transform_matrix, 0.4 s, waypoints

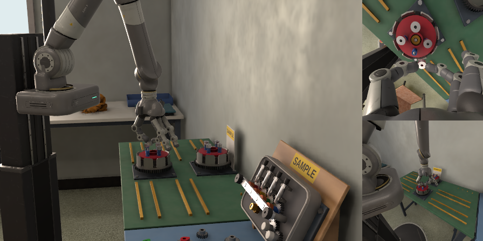R 376 144 144, 1 0 -100, 97 -23 1, 14, tips 0 -21 158, 30 101 174, 0 16 160, -30 105 172. Base. Camera 1012 -1365 594, -31 93 -22, 95 32 -1
matrix: 0.234 0.972 0.009 0.376 0.972 -0.234 -0.002 0.144 0.000 0.009 -1.000 0.144; gripper: 0.014; thumb: 0.000 -0.021 0.158; index: 0.030 0.101 0.174; middle: 0.000 0.016 0.160; ring: -0.030 0.105 0.172
base: 0.000 0.000 0.000

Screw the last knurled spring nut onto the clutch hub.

matrix: 0.309 0.951 0.002 0.358 0.951 -0.309 -0.001 0.161 0.000 0.002 -1.000 0.146; gripper: 0.000; thumb: 0.000 -0.019 0.156; middle: 0.000 0.012 0.157
